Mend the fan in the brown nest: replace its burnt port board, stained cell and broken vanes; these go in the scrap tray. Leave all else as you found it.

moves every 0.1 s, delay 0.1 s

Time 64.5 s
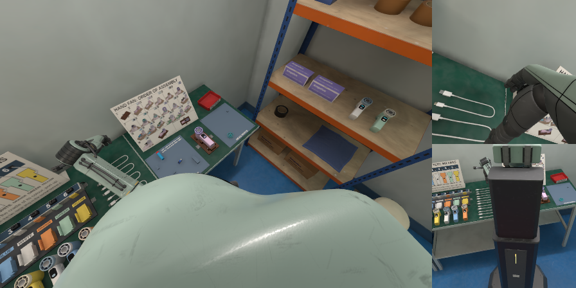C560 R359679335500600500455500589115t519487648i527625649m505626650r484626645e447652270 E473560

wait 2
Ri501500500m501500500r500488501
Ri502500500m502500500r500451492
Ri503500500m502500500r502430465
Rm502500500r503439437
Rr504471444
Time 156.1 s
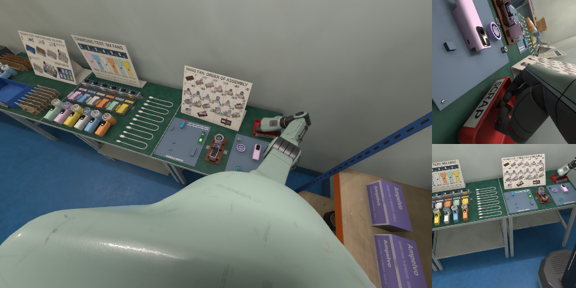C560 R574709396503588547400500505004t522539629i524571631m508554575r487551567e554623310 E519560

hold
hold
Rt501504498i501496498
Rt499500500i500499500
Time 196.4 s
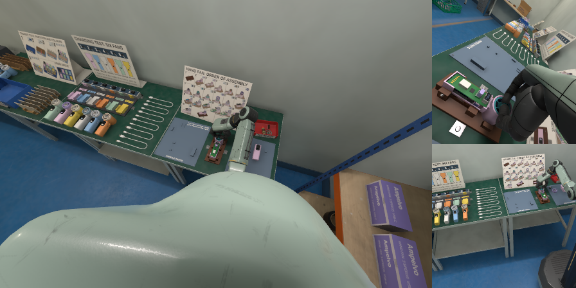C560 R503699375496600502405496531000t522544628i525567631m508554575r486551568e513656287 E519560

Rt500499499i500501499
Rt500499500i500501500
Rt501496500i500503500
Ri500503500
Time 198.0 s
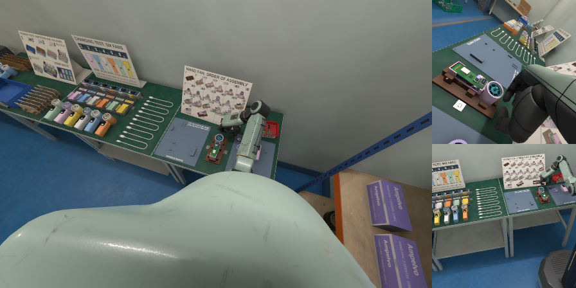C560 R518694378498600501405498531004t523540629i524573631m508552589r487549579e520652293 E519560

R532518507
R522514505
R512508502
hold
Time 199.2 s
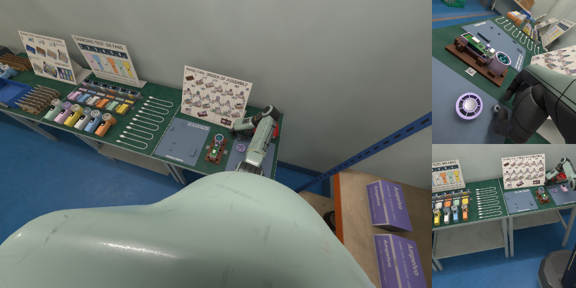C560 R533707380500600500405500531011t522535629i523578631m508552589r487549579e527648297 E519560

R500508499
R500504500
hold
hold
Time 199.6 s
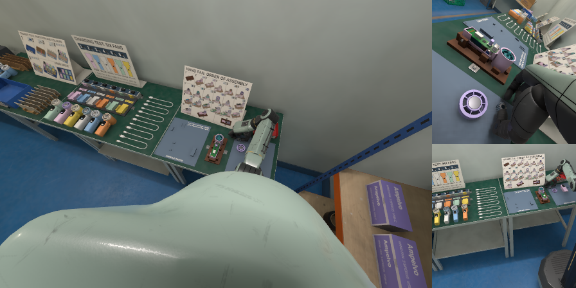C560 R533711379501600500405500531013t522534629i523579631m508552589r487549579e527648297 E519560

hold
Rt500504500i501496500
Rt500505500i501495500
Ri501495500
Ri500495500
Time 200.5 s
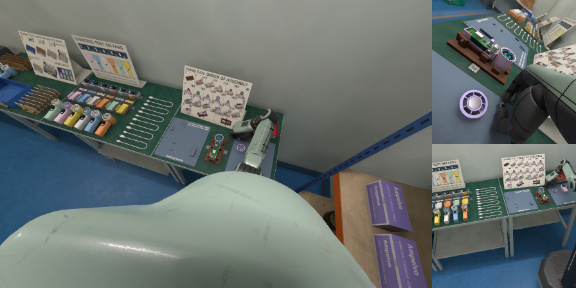C560 R533710379501600500405500531004t522538629i524571631m508552589r487549579e527648297 E519560

Rt501504497i501496497m500500496r500500496
Ri501495498
R500499500m500500496r500500496
R500496500t500503499i501497499m500500496r500500497
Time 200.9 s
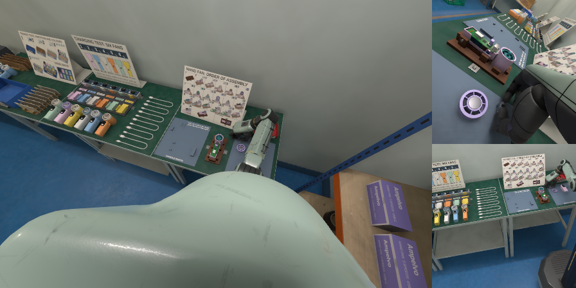C560 R533711379501600500405500531005t523538628i524571630m508552586r487549576e527648297 E519560

R500494500i500497499m500500496r500500497
R500492500m500500496r500501497
R500489500
R500485500r500501499
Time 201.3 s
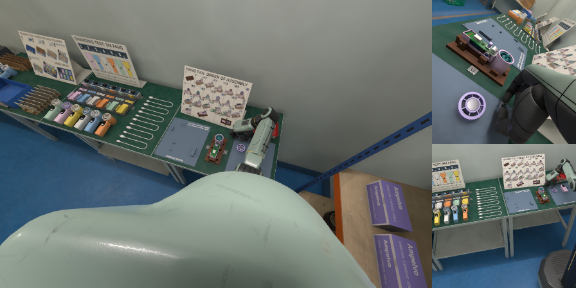C560 R533707379501600501405500531005t523537628i524570631m508553581r487549572e526648296 E519560

R500486500
R500493500
hold
hold
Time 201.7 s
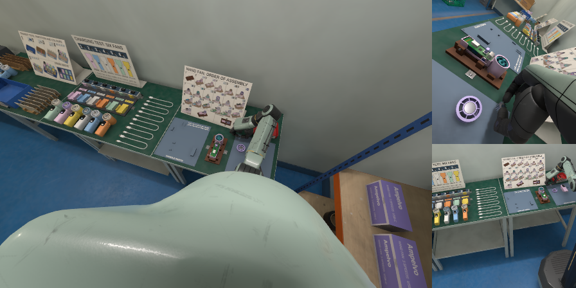C560 R533703379501600501405501531005t523537628i524570631m508553580r487550571e526648297 E519560

R494494499
R486486498
R476477497
R467471496
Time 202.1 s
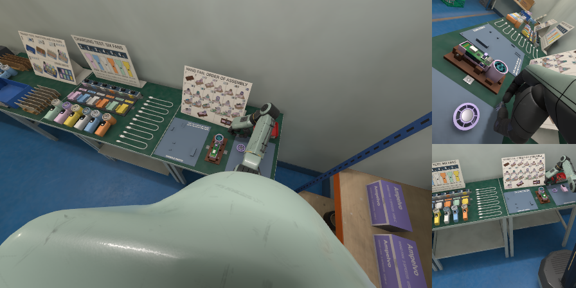C560 R529699378501600500405501531005t523537628i524570631m508553580r487550571e525649296 E519560

R460476495
R456484494500500501500i501496498m500501499r500501499
R460493494t500504499i501495498m500501498r500501498
R467500496t500505498i501495497m500501497r500501497
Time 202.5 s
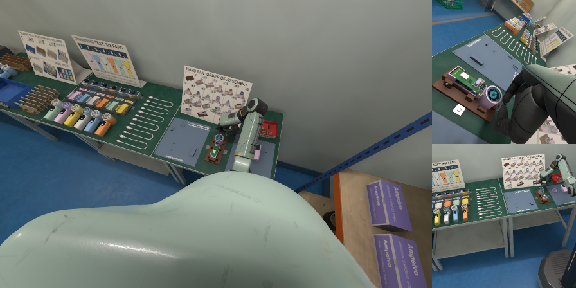C560 R511689376501600501405500531005t523537629i524570631m508553580r486550571e517653292 E519560

R478507497t500506498
R489510499t500504498i501497498m500500498r500501498
R496508499
R499504499t499503499m500500501r500500501
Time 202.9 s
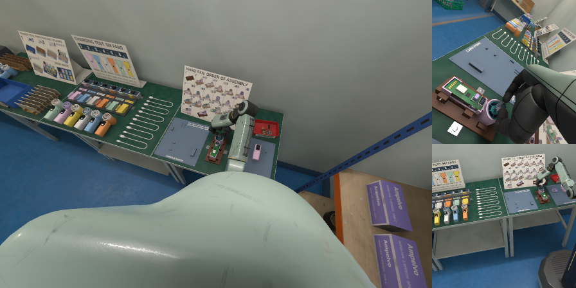C560 R503692375501600501405500531005t523537629i525570630m508554577r486551568e513655289 E519560

Ri500497499m500500503r500499503
hold
Rt500503499m500499502r500499502
R500500501
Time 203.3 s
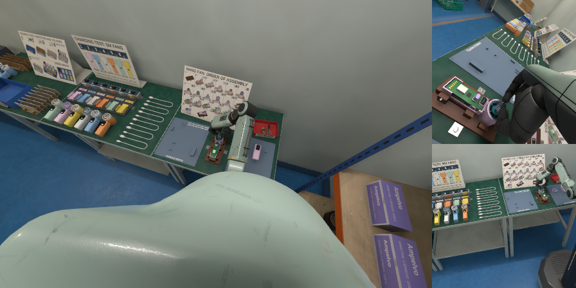C560 R502693375500600501405500531005t522537629i524570631m508554579r486551571e513655289 E519560

hold
R499501500
R499503500
R499506500
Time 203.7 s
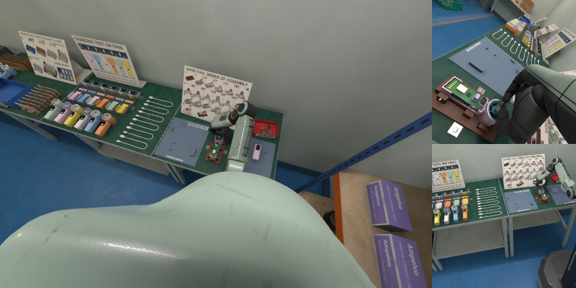C560 R502693375500600501405500531005t522537629i524570631m508553580r487550571e513655289 E519560

R500507500
R500506500
R500506500
hold
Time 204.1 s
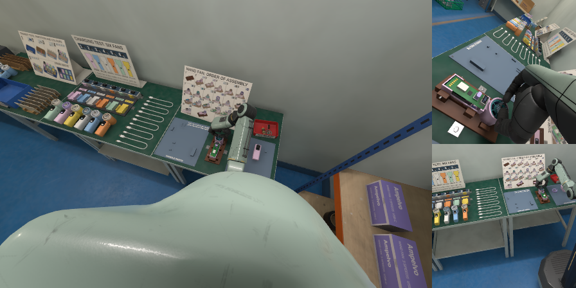C560 R502696375500600501405500531005t522537629i524570631m508553580r487550571e513655288 E519560

hold
hold
Rt500501499i500499499
Rt500500501i500499500
Rt500499500i500501500
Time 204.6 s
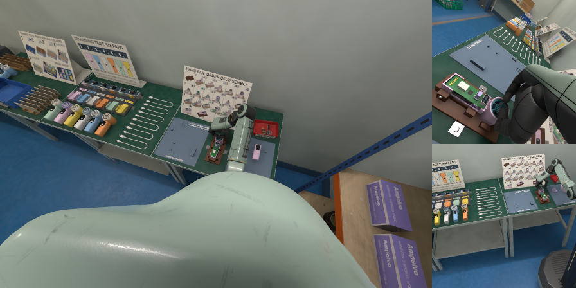C560 R502697375500600501405500531005t522537629i524570631m508553580r487550571e513656288 E519560

hold
Rt500498500i500503500m500500501r500500501
Rt500496500i499507500m500500505r500499504
Ri499507500m500500507r500499506
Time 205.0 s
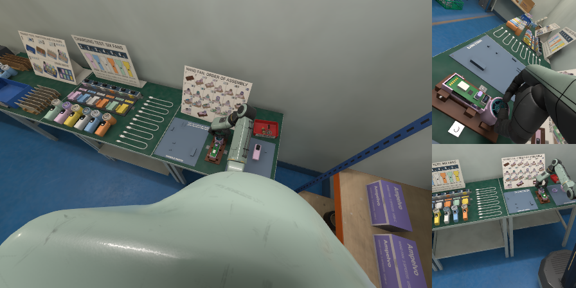C560 R502697375500600501405500531007t522536629i524572631m508553580r487550572e513656288 E519560

Rt500499500m500500507r500499506
Rt501501500m500500505r500499504
Rr500499503
R500497500
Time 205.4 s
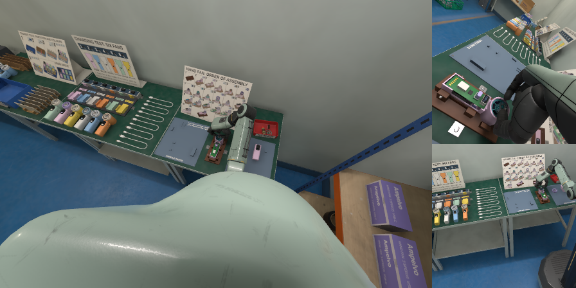C560 R502697375500600501405500531012t522534629i523578631m508552588r487548578e513656288 E519560

R500491500r500500501
R502487499
R507487498
R516491496
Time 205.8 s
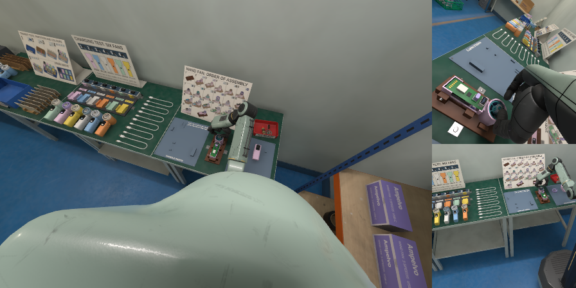C560 R503693375500600501405500531012t522535629i523578631m508552589r487548580e513655288 E519560

R526495493499500500500
R535499490
R543503488
R546508487
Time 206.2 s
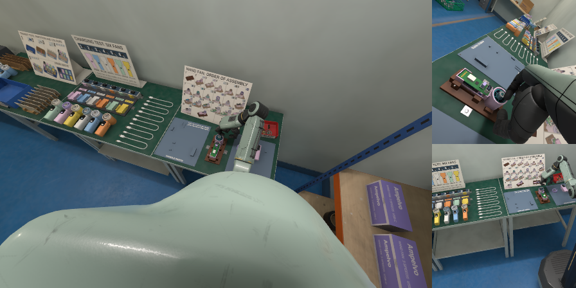C560 R516691371500600501405500531012t522535629i523578631m508552589r487548580e517655288 E519560

R543513488
R535514491
R525511493
R515507496
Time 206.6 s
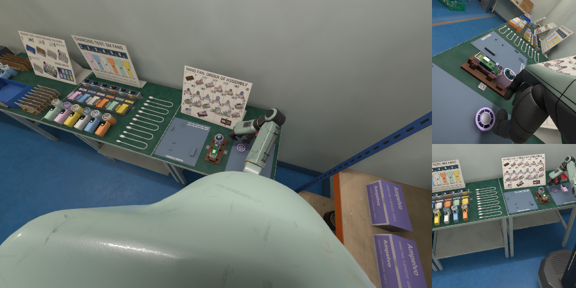C560 R533696366499600500405499531012t522535629i523578631m508552589r487548580e524654287 E519560

hold
hold
hold
Rt500499501i500501502m500500501
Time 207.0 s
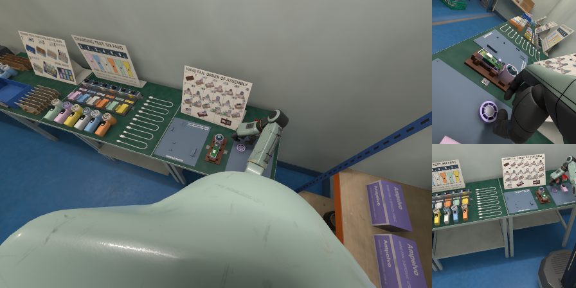C560 R536697366500600500405500531012t522535629i523578631m508552589r487548580e525654287 E519560

Rt500493509i499511512m499501514
Rt500478518i500528519m498513537
Rt500462518i505540515m499546555
Rt498462509i507533506m501569545
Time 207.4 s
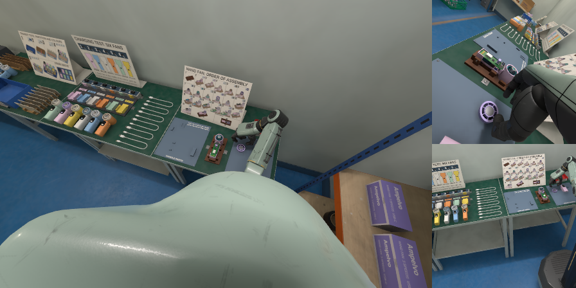C560 R536697366500600500405500531038t523521643i522599648m507557615r487548580e525654287 E519560

Rt498474501i507515501m502552523
Rt498489498i504506499m502529503
Rt499496499m501512499
hold
